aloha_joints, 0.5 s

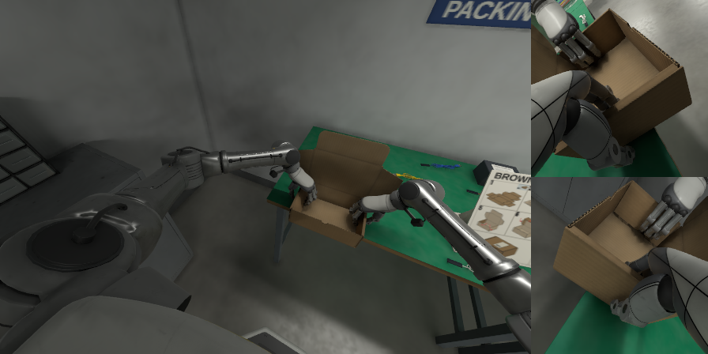R joints 46 33 -46 83 81 -71 -50, 655 -119 827, 0 -5 -100, -2 100 -5, 4, tips 19 54 131, 31 74 134, 6 74 131, -12 79 134. L joints 51 42 -57 87 89 -62 -47, 646 140 832, 0 5 -100, -1 100 5, 43, tips 14 -21 134, 25 -80 135, 7 -80 135, -11 -81 132. Torso joints 770. Base. Head 27 45. Camera 129 37 1472, 63 32 -71, 45 -89 0
[0.892, 0.726, -0.996, 1.512, 1.556, -1.080, -0.820, 0.41, 0.014, -0.021, 0.134, 0.025, -0.080, 0.135, 0.007, -0.080, 0.135, -0.011, -0.081, 0.132, 0.810, 0.584, -0.800, 1.447, 1.406, -1.240, -0.868, 0.04, 0.019, 0.054, 0.131, 0.031, 0.074, 0.134, 0.006, 0.074, 0.131, -0.012, 0.079, 0.134, 0.770, 0.000, 0.000, 0.000, 0.469, 0.781]

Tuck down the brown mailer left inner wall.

[0.892, 0.725, -0.996, 1.511, 1.555, -1.080, -0.819, 0.00, 0.021, -0.062, 0.125, 0.027, -0.060, 0.132, 0.007, -0.066, 0.130, -0.013, -0.060, 0.127, 0.809, 0.583, -0.802, 1.445, 1.406, -1.240, -0.870, 0.00, 0.024, 0.075, 0.119, 0.028, 0.063, 0.131, 0.006, 0.063, 0.127, -0.012, 0.080, 0.134, 0.770, 0.000, 0.000, 0.000, 0.469, 0.781]
